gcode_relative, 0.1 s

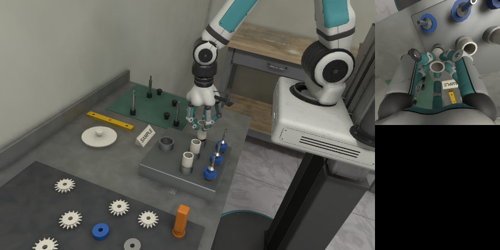R 374 85 134, -14 -4 -99, 96 24 -14, 24, tips 0 -21 146, 19 -7 146, 12 16 146, -12 16 147, -20 -6 147. Base. Camera 274 879 638, 15 -82 -54, -95 -27 15

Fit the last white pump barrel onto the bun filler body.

G91 G1 X0.0 Y0.9 Z-2.1 A0.0 B0.0 C0.0 S9.5
M100 (middle) 0.5 1.5 0.3
M100 (little) 0.7 -1.4 0.0
